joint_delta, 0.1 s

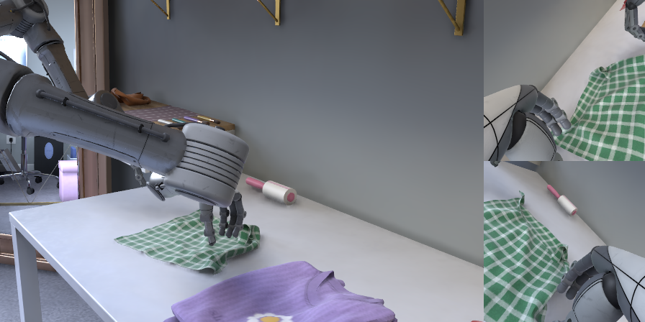R joints 57 55 -82 117 27 -56 71, 640 -133 83, 0 0 -100, 92 40 0, 38, tips 14 24 135, 25 77 135, 6 78 135, -11 78 132. L joints 95 62 -134 114 -8 -29 119, 650 192 126, 12 -2 -99, -88 47 -11, 48, tips 13 -19 134, 25 -82 135, 6 -83 135, -12 -83 131. Torso joints 711. Base. Camera -36 -1207 588, 55 80 -26, 82 -57 0

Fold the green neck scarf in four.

R500500500500500501500501t500500500i500500500 L476481525566587374490501t500500500i500501500m500501500r500501500 B500500500
